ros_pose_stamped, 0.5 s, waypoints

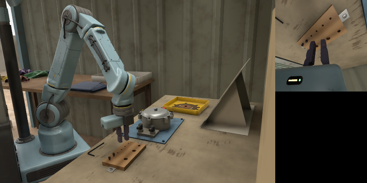R 225 -352 64, 1 -1 -100, 100 1 1, 15. Base. Camera -103 -985 405, 51 83 -24, 85 -53 -4
pose: {position: {x: 0.2246, y: -0.3516, z: 0.0641}, orientation: {x: 0.704, y: 0.710, z: 0.000, w: 0.004}}
gripper: {position: 0.0147}
base: {forward: 0.0000, left: 0.0000, turn_left: 0.000}

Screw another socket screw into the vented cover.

pose: {position: {x: 0.1776, y: -0.3661, z: 0.0419}, orientation: {x: 0.761, y: 0.649, z: -0.002, w: 0.001}}
base: {forward: 0.0000, left: 0.0001, turn_left: 0.001}
